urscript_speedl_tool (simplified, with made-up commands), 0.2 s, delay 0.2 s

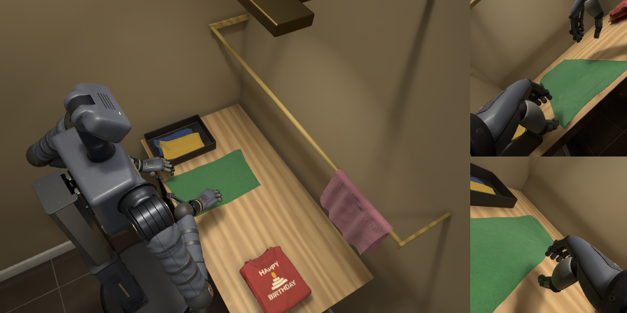R -56 1349 739, 18 96 23, 60 -29 75, 44, tips 15 17 124, 21 76 125, 4 77 125, -13 77 122, -27 79 109. L -266 1387 895, 41 91 11, -88 42 -23, 42, tips 14 -18 124, 21 -76 125, 4 -76 125, -12 -76 121, -28 -78 110. Base. Camera 2248, 3 81 59, 100 -4 0

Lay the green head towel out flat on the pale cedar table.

right: speedl(in_tool([0.100, -0.118, 0.018, -0.08, -0.04, 0.19]), a=5)
right: rq_move(126)
right: set_thumb([0.001, -0.009, 0.000])
right: set_index([0.000, 0.000, 0.000])
right: set_middle([0.000, 0.008, 0.000])
right: set_ring([0.000, 0.006, 0.000])
right: set_little([0.000, 0.005, 0.000])
left: speedl(in_tool([0.002, 0.017, 0.014, -0.13, 0.01, -0.05]), a=5)
left: rq_move(131)
left: set_thumb([0.004, 0.009, 0.000])
left: set_index([0.000, -0.006, 0.000])
left: set_middle([0.000, 0.000, 0.000])
left: set_ring([0.000, -0.010, 0.000])
left: set_little([0.000, -0.010, 0.000])
set_base([0.000, 0.000, 0.00])
